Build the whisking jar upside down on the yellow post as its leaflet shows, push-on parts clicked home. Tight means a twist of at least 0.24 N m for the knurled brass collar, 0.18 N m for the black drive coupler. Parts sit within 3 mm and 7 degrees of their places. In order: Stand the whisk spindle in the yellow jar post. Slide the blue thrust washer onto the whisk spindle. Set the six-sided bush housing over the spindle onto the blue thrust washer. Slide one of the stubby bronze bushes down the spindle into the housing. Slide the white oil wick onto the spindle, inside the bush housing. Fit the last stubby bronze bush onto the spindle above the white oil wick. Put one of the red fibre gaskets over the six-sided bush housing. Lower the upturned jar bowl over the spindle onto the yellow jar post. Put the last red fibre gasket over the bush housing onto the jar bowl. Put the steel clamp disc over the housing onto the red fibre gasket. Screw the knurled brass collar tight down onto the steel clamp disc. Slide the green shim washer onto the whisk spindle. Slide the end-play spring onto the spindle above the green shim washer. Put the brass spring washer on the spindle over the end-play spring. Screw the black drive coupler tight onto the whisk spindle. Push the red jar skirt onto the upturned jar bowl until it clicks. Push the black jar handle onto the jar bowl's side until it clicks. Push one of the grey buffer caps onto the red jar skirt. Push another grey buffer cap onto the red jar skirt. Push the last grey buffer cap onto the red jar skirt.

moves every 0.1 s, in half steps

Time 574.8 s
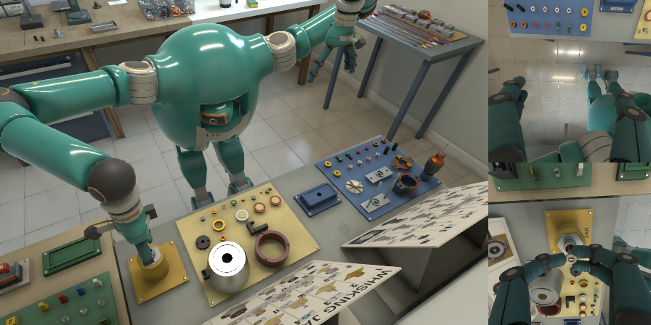C546 R447646324500600501454500589007t500487629i512511631m488511631e384582361 L569607450500600500411500455126t500575645i512426647m488426647e600578511

R500514498
R500510500
R500512500
R500516502
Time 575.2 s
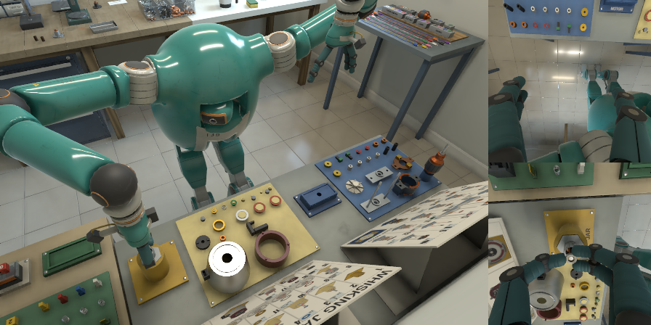C546 R447648323500600500454500589007t500487629i512511631m488511631e384583361 L569607450500600500411500455126t500575645i512426647m488426647e600578511

R500518502
R500512500t500501500i500499500m500499500
Rt500499500i500501500m500501500
Rt500498500i500502500m500502500
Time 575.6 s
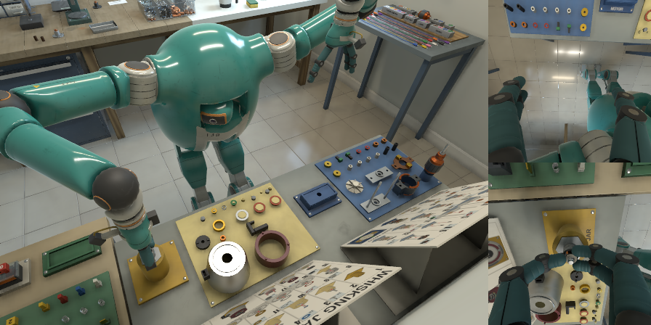C546 R447651324500600500454500589007t500487630i512511631m488511631e384584361 L569607450500600500411500455126t500575645i512426647m488426647e600578511

Rt500496500i500504500m500504500
Rt500496500i500505500m500504500
Rm500504500
Rt500499500
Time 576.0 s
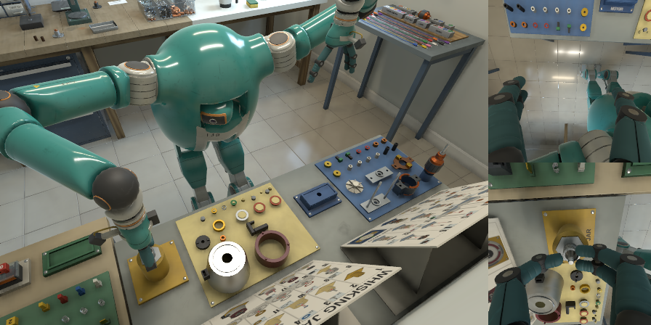C546 R447651324500600500454500589017t500482629i512516631m488516631e384584361 L569607450500600500411500455126t500575645i512426647m488426647e600578511

hold
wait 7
R500478500
R504460502500504500500t500498500i500502500m500502500
R524464513500522500500
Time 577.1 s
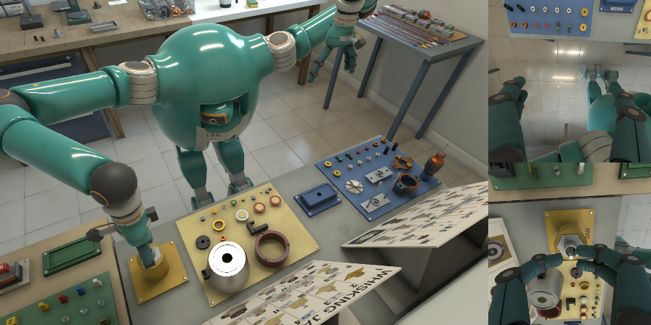C546 R448647324501600500455500589018t500482630i512517631m488517631e384583361 L569607450500600500411500455126t500575645i512426647m488426647e600578511

R547484525500542500500e528486487
R563512534500558500500e540488481
R571536540500568500500
R575548542500572502500
